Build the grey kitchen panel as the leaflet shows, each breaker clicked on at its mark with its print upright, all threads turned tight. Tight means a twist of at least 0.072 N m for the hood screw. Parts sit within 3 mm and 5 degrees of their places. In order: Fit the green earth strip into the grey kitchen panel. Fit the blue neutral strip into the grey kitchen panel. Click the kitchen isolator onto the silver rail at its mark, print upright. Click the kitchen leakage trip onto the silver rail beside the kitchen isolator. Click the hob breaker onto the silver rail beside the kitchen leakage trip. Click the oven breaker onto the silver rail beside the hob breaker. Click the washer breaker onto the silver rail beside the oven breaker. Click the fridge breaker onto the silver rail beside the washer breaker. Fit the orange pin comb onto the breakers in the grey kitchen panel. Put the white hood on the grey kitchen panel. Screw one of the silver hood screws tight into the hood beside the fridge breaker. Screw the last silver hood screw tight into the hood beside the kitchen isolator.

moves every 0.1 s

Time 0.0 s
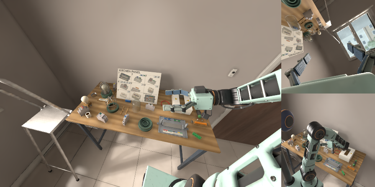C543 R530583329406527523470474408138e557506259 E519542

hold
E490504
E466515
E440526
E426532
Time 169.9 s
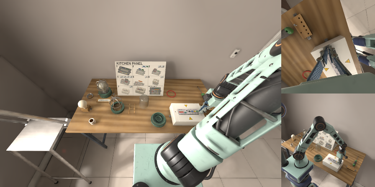C551 R610650333500600501473501404008e573514287 E500550

hold
hold
R499502500499497501500
R499501500499480501500
R499500500499462500500
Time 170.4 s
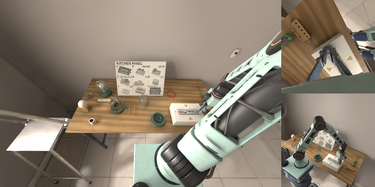C551 R610650333500600500474500403013e573514287 E500550

R499500500500454500503e510501489
R500499500500456500500
R501499500500473500500
R500499500500491500500
hold
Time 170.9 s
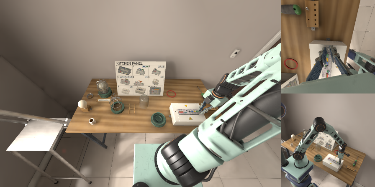C551 R610650333500600500532500405016e576515283 E500550

R500500500
hold
hold
R500501500
R500502500
R501502500
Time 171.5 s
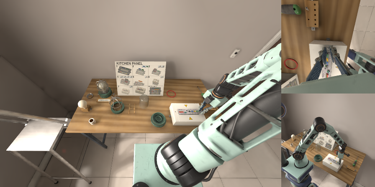C551 R610650333500600500532500405016e577515284 E500550

R500500500
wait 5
R501500500500499500484
hold
hold
hold
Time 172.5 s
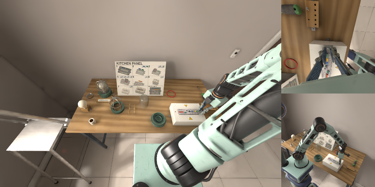C551 R610650333500600500532500405016e577515283 E500550

hold
hold
hold
hold
R500500500499508500500
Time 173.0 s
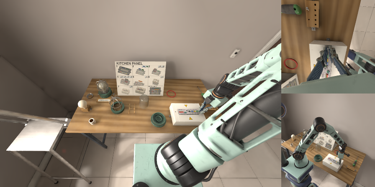C551 R610650333500600500532500405008e577515283 E500550

R500500500500516500500
R500500500500519500500
R500500500500494500500
hold
hold
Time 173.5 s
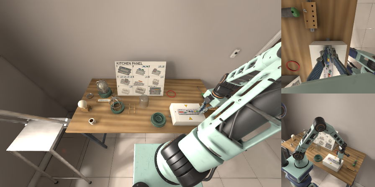C551 R610650333500600500525500403008e576515284 E500550

hold
hold
R500500500500513500500
R500500500500526500500
R500500500500532500500
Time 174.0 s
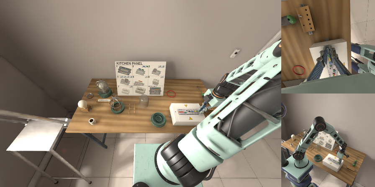C551 R610650333500600500508500400008e575515285 E500550

R501500500500530500510
R501500500500518499505
R500500500500506499500
hold
R500500500
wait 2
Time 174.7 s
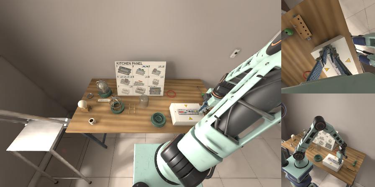C551 R610650333500600500479500402013e573514287 E500550

R501489501501496500500
R503479502501491499500
R507481504503481496500
R511489507504471494500e500495486
R513494508503465492500
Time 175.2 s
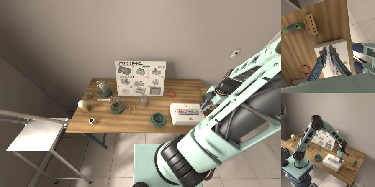C551 R613643335505600505507504400013e571511282 E500550

R514495508503464491503
R513496509502464491500
R514497509500463491500
R514498509498464492500
R514498509497464493500
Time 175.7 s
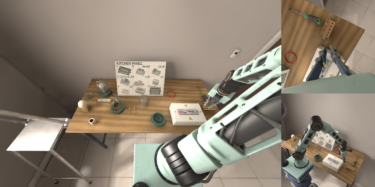C551 R620641339515598514569500428016e573511278 E500550

R514499509496463493500
R514500509494463493500e517508495
R514500510494463493500
R514500509494464494503
R514500509494463494500
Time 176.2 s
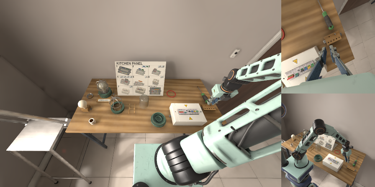C551 R628641345516597516598485490016e582516276 E500550

R514500509494463493500
R515500508494463493500
R514501508493464494500
R513502509492464496500
R513503508491464497500e524519497
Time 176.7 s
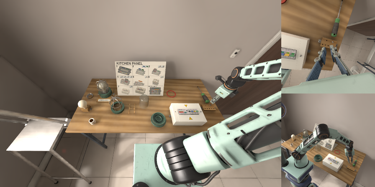C551 R636641350516598515579478557019e592522274 E500550

R513505507491464498500
R513507507491464499503
R512508508491463501500
R511508507491464503500
R510509506492464504500
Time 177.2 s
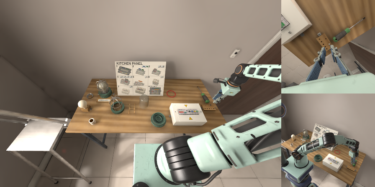C551 R642645353508599507524491597022e605536276 E500550

R509510506493463504500
R507512505494464503500e516528507
R506512504496464502500e513525505
R504512502498467501500e510519502
R502511501499471501500
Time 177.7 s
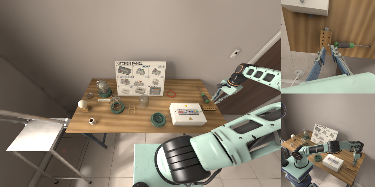C551 R646651356500600500458500591022e613550280 E500550

R500510500500477500500
R500508500500483500500
R499504500500491500500
hold
hold
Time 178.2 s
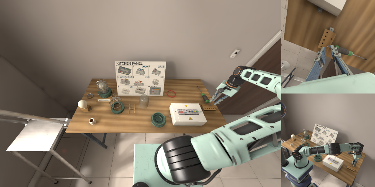C551 R646654356500600500436500577022e615553279 E500550

hold
R501511500500500500497
R501521500
R501522500
R500516500
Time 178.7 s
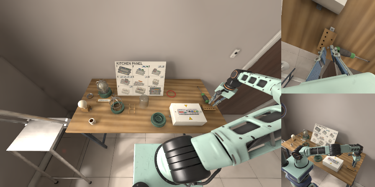C551 R646660356500600500436500577019e616557280 E500550

R500509500
hold
hold
R500499500500499500481
hold
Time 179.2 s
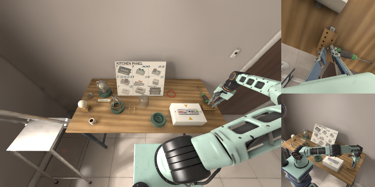C551 R646663356500600500435500576017e616558281 E500550

R500500500
hold
hold
hold
hold
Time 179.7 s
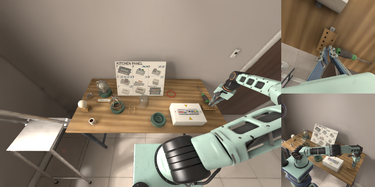C551 R646663356500600500435500576007e616558281 E500550

hold
R499486500500500499500
R496470499502499498500e495481489
R484457496506496494500e488462474
R471454492509493490500
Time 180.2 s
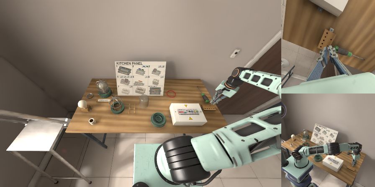C551 R643652355504600504433500574007e613548275 E500550

R461452490511491488500
R457455489510490489500
R450464487507489492500
R444475486504489495500e459463476
R440488484501489498500e465473482
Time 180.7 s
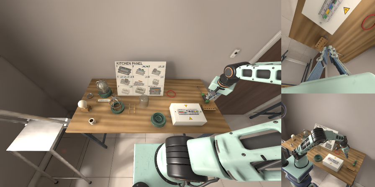C551 R618631348521595523421503561007e591519258 E500550

R438497483498489501500e472481487
R437502483497490503500e477486490
R437503482496490504500e482489493
R438506482492490506500e495496500
R441511483487490508500e509505511
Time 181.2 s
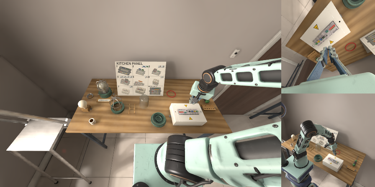C551 R584631338514597520411504545007e578511254 E500550

R446515486485491510500e518511521
R454516488486492510500e523514527
R471520493490493507500e522515527
R486523497495495504500
R495516499498497502500
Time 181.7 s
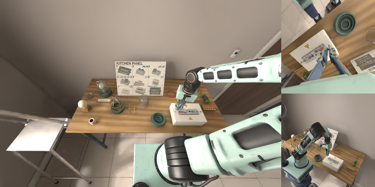C551 R564641332500600500405500531007e586516266 E500550

hold
hold
hold
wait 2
R500501501
R500503501
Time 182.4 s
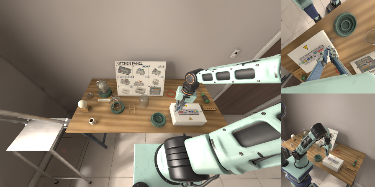C551 R564643332500600500405500530007e587517267 E500550

R500504501
R499504501
R499504501500500499500
R500504501
R500505500
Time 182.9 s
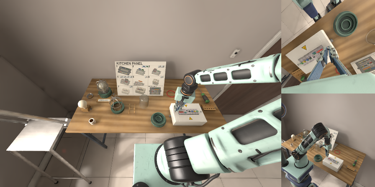C551 R564645332501600500405501530007e587518270 E500550

R500505500
R500505500
R500505500
R500505500
R500504500
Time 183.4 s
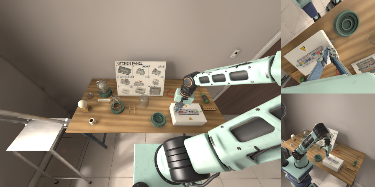C551 R564648332501600500405501530007e588519272 E500550

R500504500
R500505500
R500504500
hold
hold
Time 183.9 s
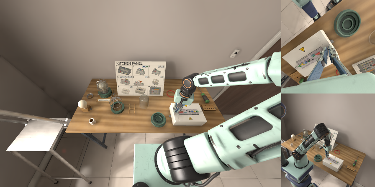C551 R564650332501600500405501530007e589519273 E500550

R500501500501524500500
R499501500501547500500
R499501500501555500500
R499501500501556500500
R499501500501557500500
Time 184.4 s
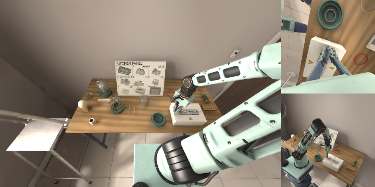C551 R564650332500600500453500588007e578513276 E500550

R499501500501556500500
R499501500501556500500
R499501500501556500500
R499501500501557500500
R498501500501557500500e486496505
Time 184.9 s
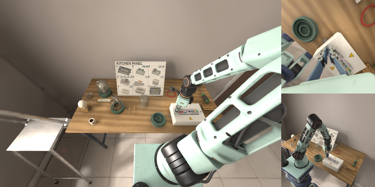C551 R564650332500600500554500584007e566509280 E500550

R498501500501556500500
R498501500501556500500
R498501500501557500500
R498501500501556501500
R498501500501557501500
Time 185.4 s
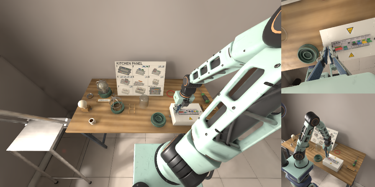C551 R564650332501600500600499504007e559507282 E500550

R498501500501557500500
R498501500500557500500
R498501500501556500500
R498501500501556500500
R498501500501552501510
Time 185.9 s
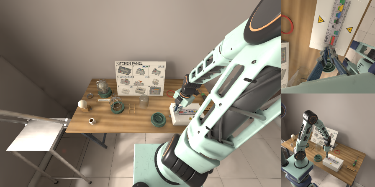C551 R564650332501600500542500409007e552506285 E500550

R498501500500532501505
R498501500500512500500
hold
R500499500500496500503
R500493500500477500500e505498492
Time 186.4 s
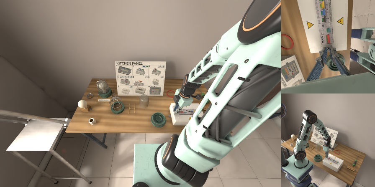C551 R564650332501600500517500401015e551506285 E500550

R501488500500458500500
R501488499499449500500
R500491500499447500500
R500495500499446500500
R500499500499447500500
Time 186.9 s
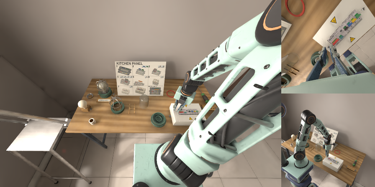C551 R564645332501600500588499453015e553505279 E500550

R500501500499446501500
R500501500499446500500
R500500500499447500500e511502496
R500500500499446500500
R501500500500447500500
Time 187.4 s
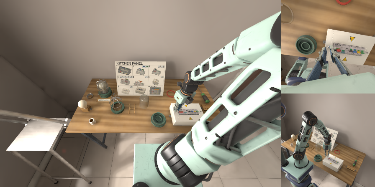C551 R564645332500600500591500541015e558506278 E500550

R500501500499447500500
R500503500499446500500
R500505500499447500500e519506498
R500506500499447500500e522507498
R500506500500451500500
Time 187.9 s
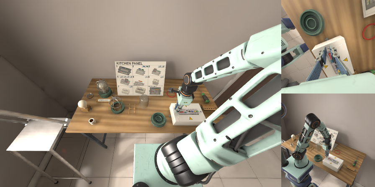C551 R564646332501600500503500600015e567508277 E500550

R500507501500469501500
R500506500500489500500
hold
R500501500
hold
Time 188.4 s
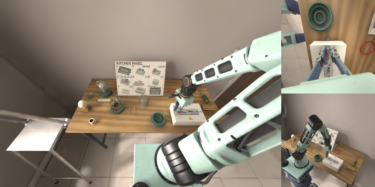C551 R564649332501600500475500597015e571510278 E500550

hold
hold
R500501500
R500502500
R500503500
R500503500
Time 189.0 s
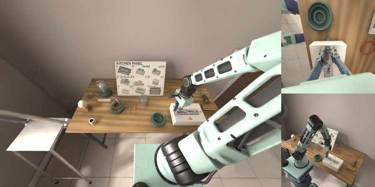C551 R564650332501600500476500597015e571510278 E500550

R501503500
R500500500
hold
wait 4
R501500499500500501485
R502500499
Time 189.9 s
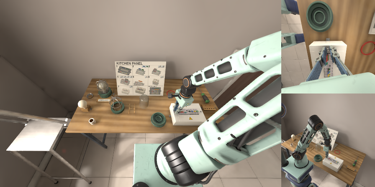C551 R564650332500600500476500597015e571510278 E500550

hold
hold
hold
hold
R500500499500523500500
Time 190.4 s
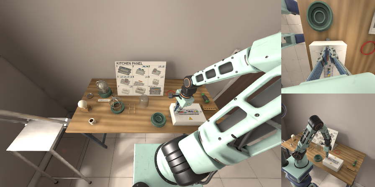C551 R564650332500600500476500597008e572511278 E500550

R500500499500546500500
R500500499500555500500
R500500499500555500500
R500500499500554500500
R500500500500555500500
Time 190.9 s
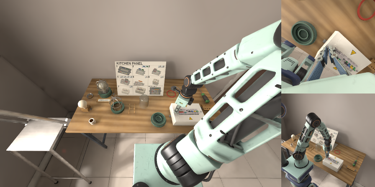C551 R564650332500600500566500576007e563508281 E500550

R500500500500555500500
R500500500500555500500
R499500500500554500500
R499500500500554500500
R499500499500555500500
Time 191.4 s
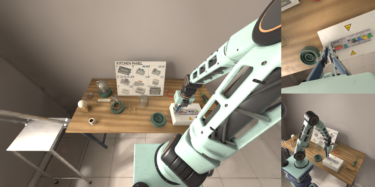C551 R564650332500600500598500482007e556507284 E500550

R500500499500555500500
R499500499500555500500
R499500499500554500500e494500503
R499500499500554500500
R499500499500555500500
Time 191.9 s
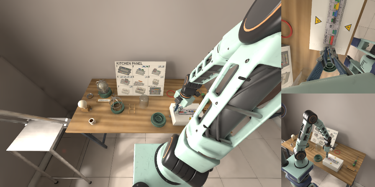C551 R564650332500600500534500406007e551507286 E500550

R499500499500555500500
R499500499500551500510
R499500499500531500505
R499500499500511500500
hold
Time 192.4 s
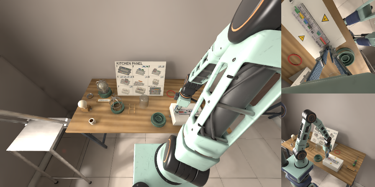C551 R564650332500600500465500406012e548506287 E500550

R500500501500495500503
R500495501500476500500
R500489501500456500500
R500488500500446500500
R501491500500445500500
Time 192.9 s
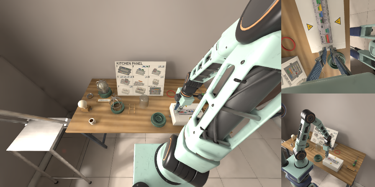C551 R564647332500600500509500400015e548505283 E500550

R501495500499445500500
R500499500499445500500
R500501500500445500500e509501497
R500500500500445500500
R500500499499445500500
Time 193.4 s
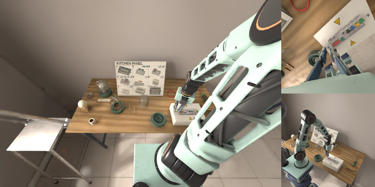C551 R564645332500600500594500467015e552505280 E500550

R500500500499445500500
R500500500500445500500
R500500500500446500500
R500500500499445500500e512502497
R501501500499445500500
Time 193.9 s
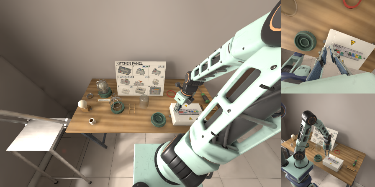C551 R564645332500600500576500565015e556505279 E500550

R501503500500446501500
R500505500500445501500
R500506500500445500500
R500507500500448500500
R500507500500468500500
